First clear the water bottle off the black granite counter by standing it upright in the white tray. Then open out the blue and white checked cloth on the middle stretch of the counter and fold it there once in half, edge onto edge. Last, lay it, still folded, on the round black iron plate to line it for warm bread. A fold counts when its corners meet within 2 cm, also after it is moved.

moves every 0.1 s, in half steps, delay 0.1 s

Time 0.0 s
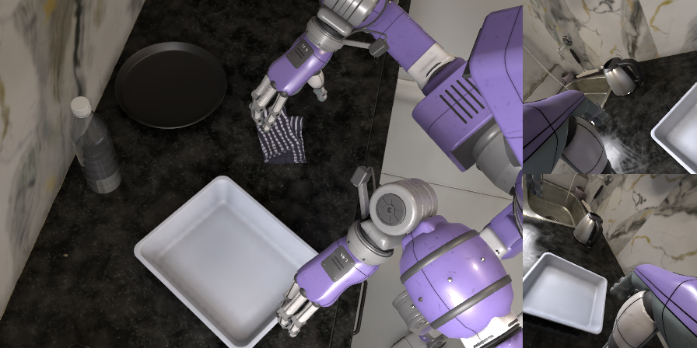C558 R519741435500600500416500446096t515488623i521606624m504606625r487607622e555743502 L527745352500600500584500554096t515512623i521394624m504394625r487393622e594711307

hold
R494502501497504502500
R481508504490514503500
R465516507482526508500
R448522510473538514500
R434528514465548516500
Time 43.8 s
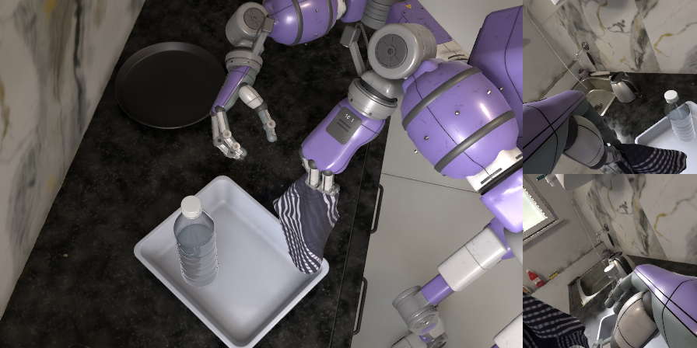C558 R503751424551539424417499444046t515516625i521577625m504577626r487577622e564746507 L527713385500600501572499569000t515462625i522450626m504451626r488453622e593686347

hold
hold
hold
hold
hold
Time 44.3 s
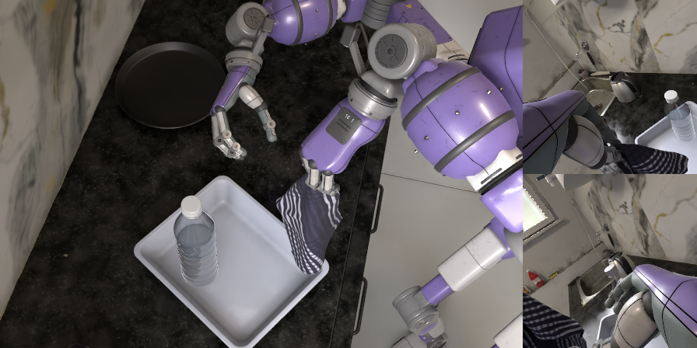C558 R503751424551539424417499444046t515516625i521577625m504577626r487577622e564746507 L527713385500600501572499569000t515462625i522450626m504451626r488453622e593686347

hold
hold
hold
hold
hold
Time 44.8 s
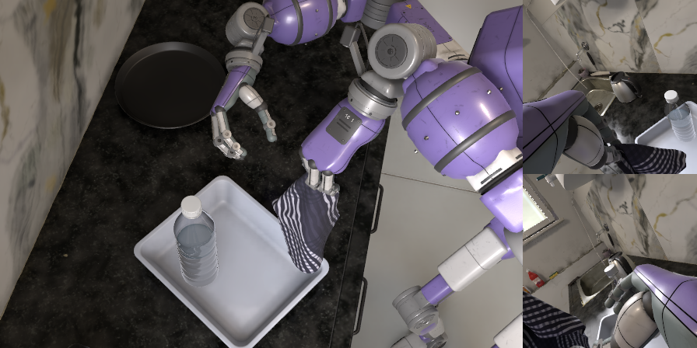C558 R503751424551539424417499444046t515516625i521577625m504577626r487577622e564746507 L527713385500600501572499569000t515462625i522450626m504451626r488453622e593686347

hold
hold
hold
hold
hold
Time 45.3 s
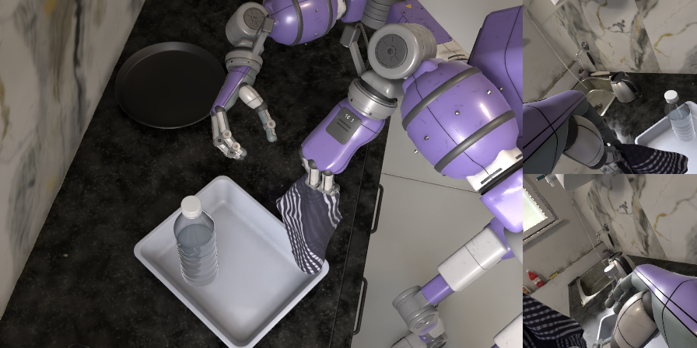C558 R503751424551539424417499444046t515516625i521577625m504577626r487577622e564746507 L527713385500600501572499569000t515462625i522450626m504451626r488453622e593686347

hold
hold
hold
hold
hold
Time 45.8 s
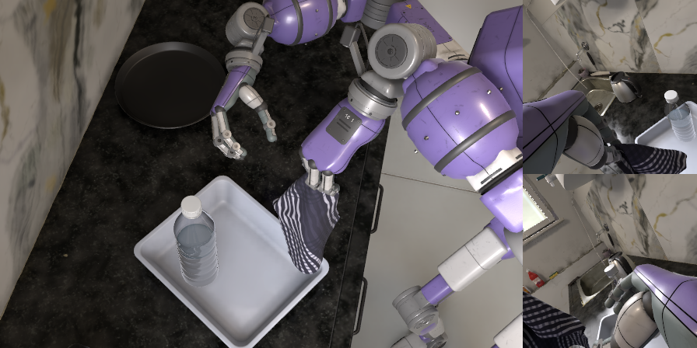C558 R503751424551539424417499444046t515516625i521577625m504577626r487577622e564746507 L527713385500600501572499569000t515462625i522450626m504451626r488453622e593686347

hold
hold
hold
hold
hold
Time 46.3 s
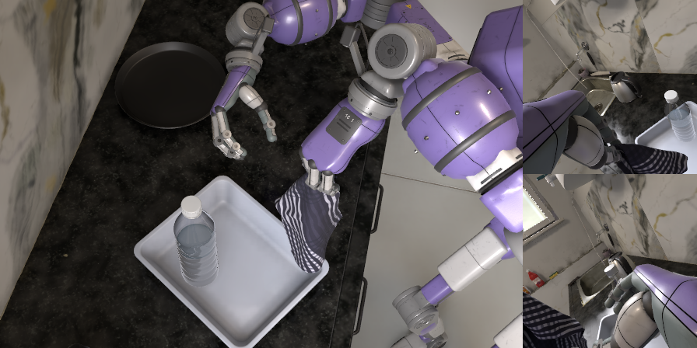C558 R503751424551539424417499444046t515516625i521577625m504577626r487577622e564746507 L527713385500600501572499569000t515462625i522450626m504451626r488453622e593686347

hold
hold
hold
hold
hold
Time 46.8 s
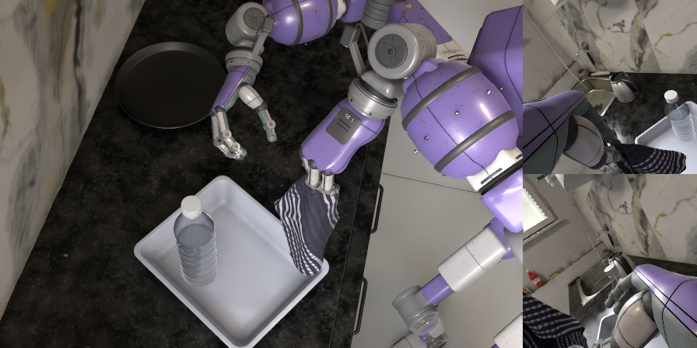C558 R503751424551539424417499444046t515516625i521577625m504577626r487577622e564746507 L527713385500600501572499569000t515462625i522450626m504451626r488453622e593686347

hold
hold
hold
hold
hold
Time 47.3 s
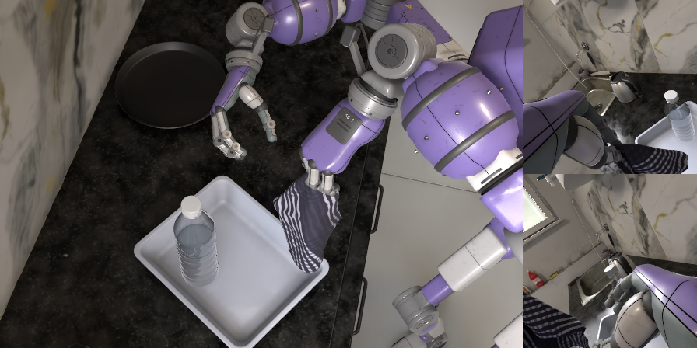C558 R503751424551539424417499444046t515516625i521577625m504577626r487577622e564746507 L527713385500600501572499569000t515462625i522450626m504451626r488453622e593686347

hold
hold
hold
hold
hold
